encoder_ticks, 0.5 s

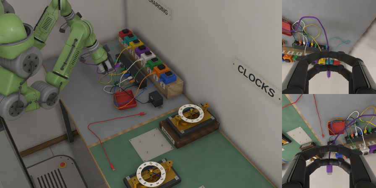R joints -27 -38 88 79 105 143 71, 456 -93 1070, 40 -14 -91, 34 94 1, 0, tips 18 -4 131, 18 5 132, -18 7 129, -18 -7 129. L joints 8 -35 77 94 122 144 34, 464 257 1071, 41 8 -91, -18 98 0, 0, tips 19 4 131, 18 -4 131, -18 -7 130, -18 7 130. Torso joints 758. Base. Camera 21 -1156 1966, 36 64 -68, 87 -49 -1
1743,1619,3050,2949,3239,3679,2852,0,18,-4,131,18,5,132,-18,7,129,-18,-7,129,2142,1651,2920,3119,3435,3688,2440,0,19,4,131,18,-4,131,-18,-7,130,-18,7,130,758,0,0,2048

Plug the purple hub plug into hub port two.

1742,1618,3051,2950,3238,3679,2852,0,18,19,109,18,-30,96,-18,-24,101,-18,24,101,2142,1649,2921,3121,3435,3688,2439,0,19,-20,109,18,31,95,-18,25,100,-18,-24,100,758,9,10,2048
